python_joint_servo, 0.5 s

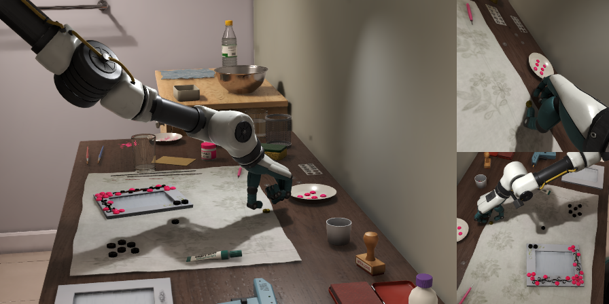R joints 15 40 42 39 -30 5, 389 -657 694, 0 0 -100, 82 -57 0, 16, tips 17 25 106, 17 68 107, 6 44 74, -10 40 66, -21 39 59. Torso joints 374. Camera -1117 -1075 1249, 91 31 -26, 31 -95 -2
arm.servo_j([0.261, 0.703, 0.732, 0.689, -0.517, 0.095])
arm.gripper.move(0.016)
arm.move_thumb(0.017, 0.025, 0.106)
arm.move_index(0.017, 0.068, 0.107)
arm.move_middle(0.006, 0.044, 0.074)
arm.move_ring(-0.010, 0.040, 0.066)
arm.move_little(-0.021, 0.039, 0.059)
torso.move(0.374)

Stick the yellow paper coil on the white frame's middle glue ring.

arm.servo_j([0.336, 0.680, 0.609, 0.730, -0.475, -0.012])
arm.move_index(0.017, 0.069, 0.107)
arm.move_little(-0.022, 0.039, 0.059)
